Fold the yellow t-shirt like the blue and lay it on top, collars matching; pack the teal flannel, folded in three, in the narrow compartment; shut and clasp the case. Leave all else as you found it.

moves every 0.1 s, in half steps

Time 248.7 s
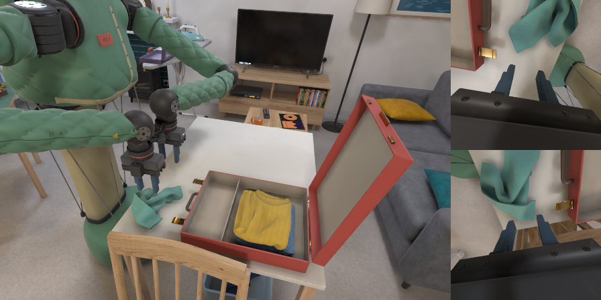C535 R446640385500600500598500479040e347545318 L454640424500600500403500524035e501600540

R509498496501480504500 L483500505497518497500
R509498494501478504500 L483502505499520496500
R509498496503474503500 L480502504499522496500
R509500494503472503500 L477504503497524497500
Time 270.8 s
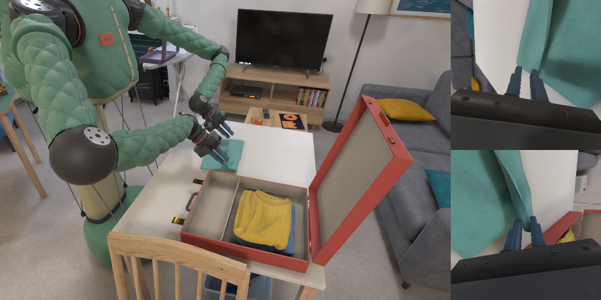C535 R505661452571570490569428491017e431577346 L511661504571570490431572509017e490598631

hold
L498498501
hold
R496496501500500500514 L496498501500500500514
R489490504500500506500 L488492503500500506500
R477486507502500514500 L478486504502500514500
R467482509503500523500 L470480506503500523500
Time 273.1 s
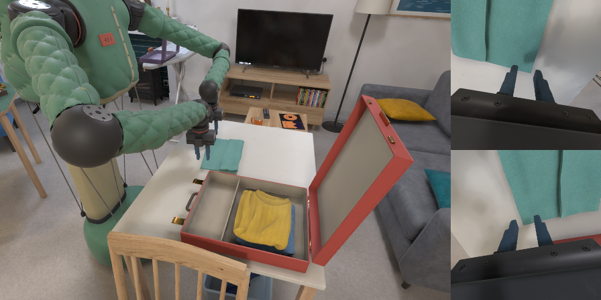C535 R481661456507600499599493486031e436566346 L487661507507600499401507513031e491595633

R500514500 L497514499
R502528499 L497528497
R502530499 L495532498
R501526502501500502500 L497528497e499508492
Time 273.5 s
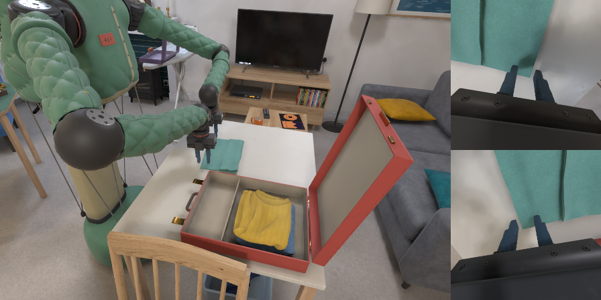C535 R482666456507600499599493486031e436569346 L487666507507600499401507513031e490597632

R499520503 L497522499501500502500
R500516500 L497514499
R497510499 L497508499
R498506501 L497504499
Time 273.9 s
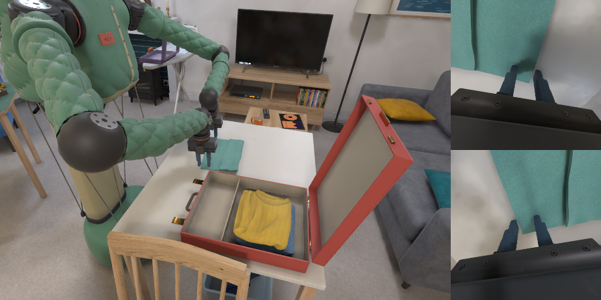C535 R482670456506600499599494486031e436570347 L487670507506600500401506513031e490598631

hold
L498502501498500501497
hold
hold
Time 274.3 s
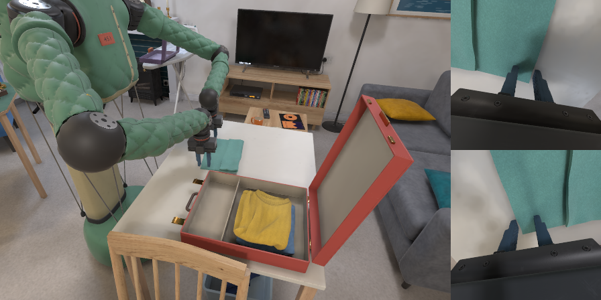C535 R482670456506600499599494486031e436571347 L487670507506600499401506513028e489598632

hold
hold
R502504499500500500494 L502502499500500500494
R508504499 L508502499
R510504498 L510502498500500500494
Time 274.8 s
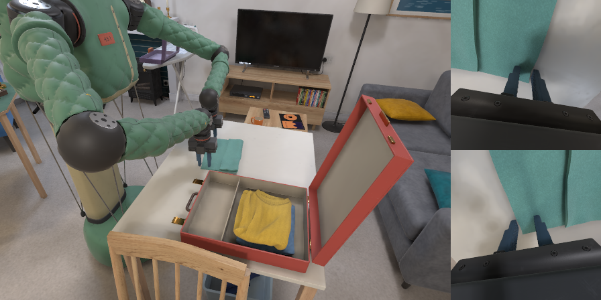C535 R483670456506600499599494487029e436571347 L488670506506600499401507513022e490598632

R510504498 L511502500
R508504499499500498494 L508502499501500502494
R506504498 L506502500
R502504499500500500494 L502502499500500500497
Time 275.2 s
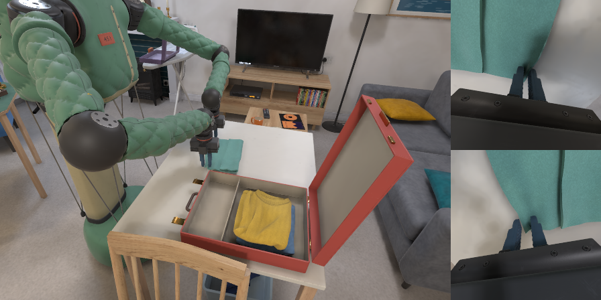C535 R485670456506600499599494487019e437570348 L490670506506600499401506513010e490598631

hold
R499504498498500501496 L498504501500500500497
hold
R497504499500500500497
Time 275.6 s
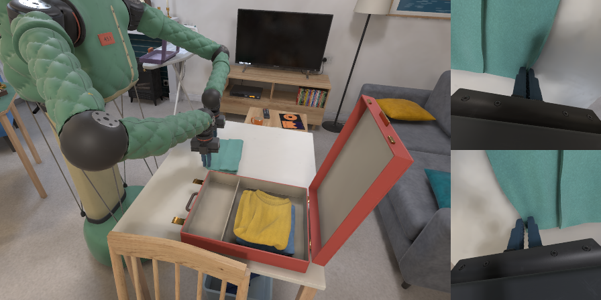C535 R485670456506600499599494487009e437570348 L490670506506600499401506513003e490598631

hold
R497504499500500500497
L498504501500500500504
L499502503
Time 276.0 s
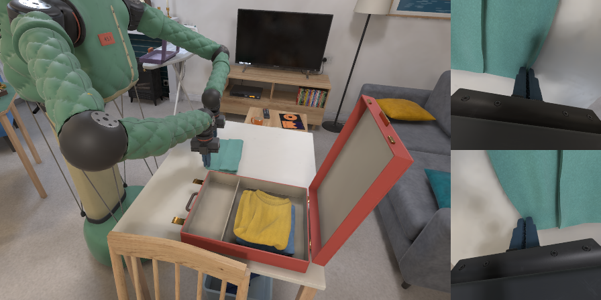C535 R485670456506600499599494487004e437570348 L490670506506600499401506513003e490598631

R500496500500502506500 L503494501502500506500
R504488499501502513500 L506484500503500512500
R510482498502500514504 L512474497502500516500
R510476498502498516500 L514468498501500519500
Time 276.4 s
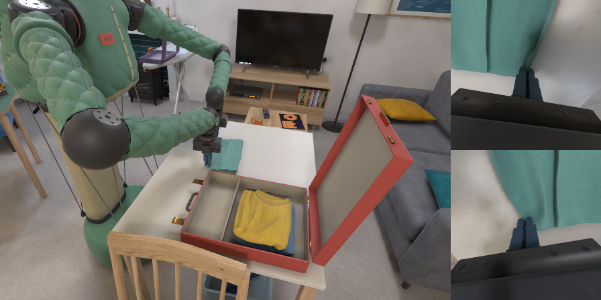C535 R486668456499600500599501486004e438569348 L492668506499600500401499513003e491596630

R511472500502500521500 L516466498501500519500
R513472501503500523500e526482516 L519466499502500521500
R519474499503500523500 L523468497503500523500
R523476497503500523500 L526472496503500523500
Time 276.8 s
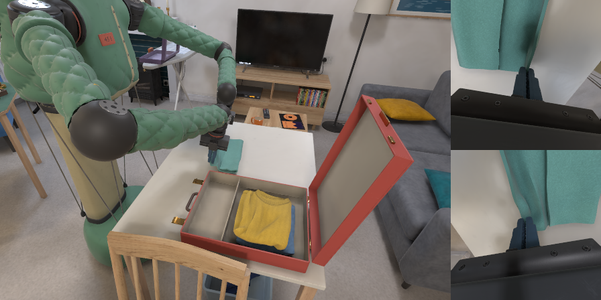C535 R490663455484599502598517487004e442565350 L496661505484599502402484513003e494593629

R523480497503500525500 L529476497503500525500
R525482497503500525500 L533478495503500525500
R525486497503500525500 L533486495503500525500
R526490496503500525500 L533490495503500525500
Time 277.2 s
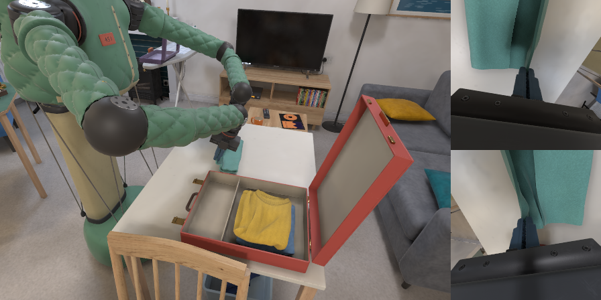C535 R495660454466594505593534487004e446565354 L503657504466594504407466513003e496592625

R526496496502500525500 L535496497504500526500e517504461
R525502497502500525500 L533504495503500525500e516506459
R523506497503500525500 L528510495503500523500e513512458
R521508498503500525500 L526512496503500523500
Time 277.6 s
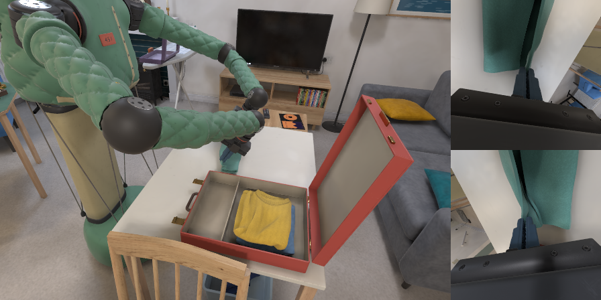C535 R501660454449586507585552488004e452568360 L511658503449586506415449511003e499592618

R518510497502500521500 L525516497503500523500
R516510498502500521500 L521518498503500523500
R512512497501500519500e527524541 L516518498503500518500
R511514500503498518500e528522543 L514518498502500516500
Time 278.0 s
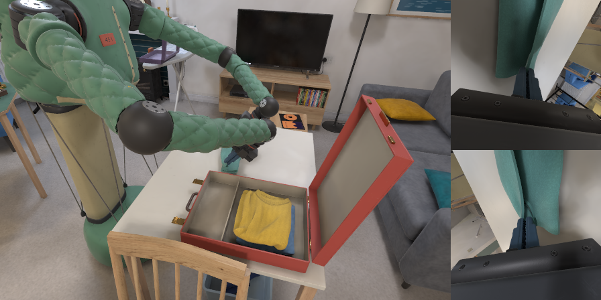C535 R505663453436576509576565489004e456572366 L516662502436576508424435510003e500596612

R508512499502500516500 L512516497502500516500
R506510500502500514500 L508514499502500514500
L504506500
L500502500501500502500
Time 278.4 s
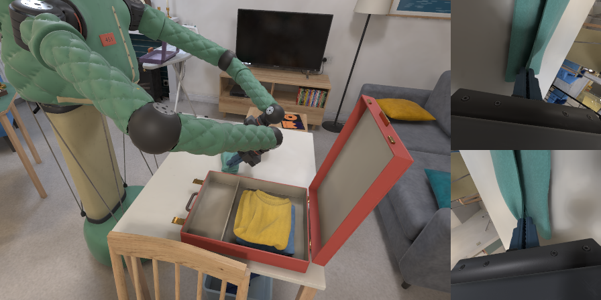C535 R507666453429569510569572491004e459575371 L518665502429570509431428509003e500598607

hold
hold
R494494500499500492500
R487490501498500484500
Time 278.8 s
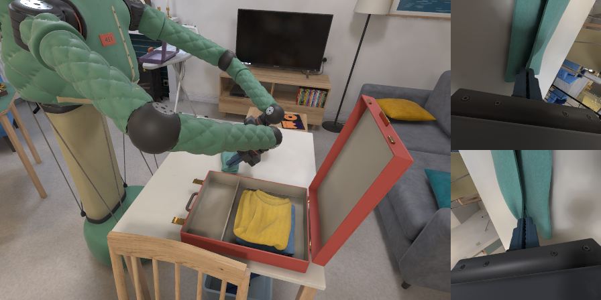C535 R507665453430571509570570490004e458574370 L518665502429570509431428509003e500598607

R484484502497500477500
R481482501497500475500
R479484502497500471500
R477490503495500467500e482476473
